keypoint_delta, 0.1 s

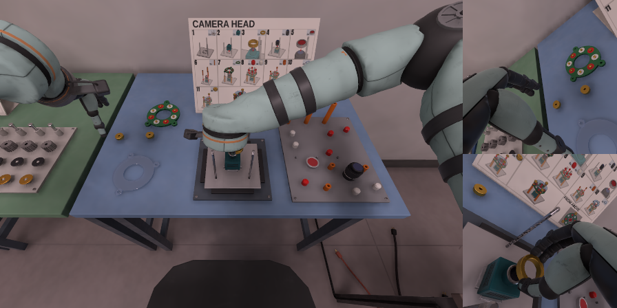R 14 412 321, 0 100 1, 35 -1 94, 31, tips 13 16 104, 21 60 105, 5 60 105. L -285 304 316, 0 100 0, 35 0 -94, 81, tips 13 10 103, 18 -89 104, 3 -90 105. Base. Head 0 48. Camera 510, 0 82 58, 100 0 0

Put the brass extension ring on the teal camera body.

R489504495505501514494501486t501510498i499497500m500495498 L500500500 B500500500 E500500
